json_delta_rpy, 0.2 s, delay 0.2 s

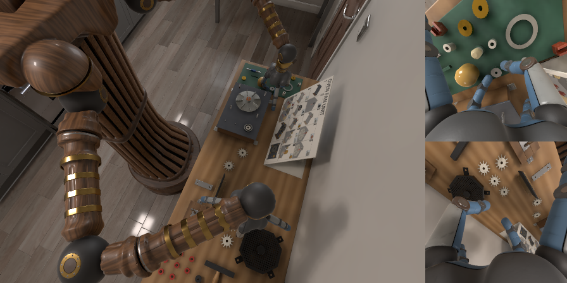R 632 -436 1136, 0 0 -100, 10 100 0, 44, tips 0 -32 179, 146 0 157, 0 32 179, -146 0 157. L 699 306 908, -2 10 -100, 99 15 0, 34, tips 0 27 179, 146 0 157, 0 -27 179, -137 0 165. Base. Camera 558 -538 1938, -11 39 -91, 98 22 -2

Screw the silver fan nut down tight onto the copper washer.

{"right": {"grip": 0.22}, "left": {"thumb": {"thumb_x": 0.0, "thumb_y": -1.5, "thumb_z": 0.0}, "middle": {"middle_x": 0.0, "middle_y": 1.0, "middle_z": 0.0}, "ring": {"ring_x": -1.5, "ring_y": 0.0, "ring_z": -1.1}}}
